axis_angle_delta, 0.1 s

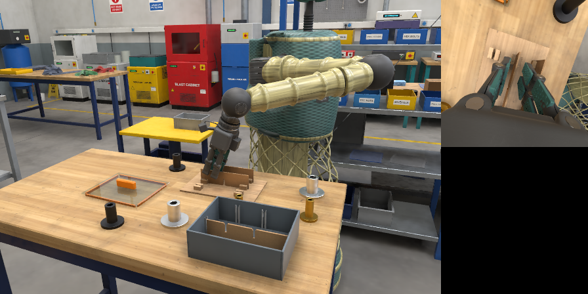R 518 -602 937, -23 -26 -94, -76 65 0, 26. Base. Camera 1485 -887 1362, -90 29 -33, 31 95 -2

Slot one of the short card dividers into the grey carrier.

position: 0.0 0.0 -0.7; rotation: -0.61 -0.69 0.40 0.1
base: 0.0 0.0 0.0
